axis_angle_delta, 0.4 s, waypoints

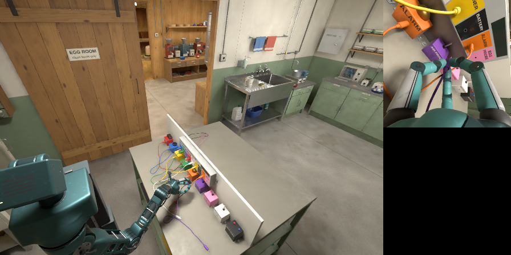R -114 584 980, 5 94 -32, 88 12 47, 7, tips 0 -11 151, 12 7 151, -10 6 151. Base. Camera 521 170 1943, -69 46 -56, 54 84 3

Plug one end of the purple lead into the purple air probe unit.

position: -0.2 1.3 -6.8; rotation: 0.80 0.23 -0.56 0.2; gripper: 1.6; thumb: 0.0 2.0 -1.2; index: -2.6 -1.5 -1.9; middle: 2.7 -1.6 -2.1
base: 0.1 0.0 0.1
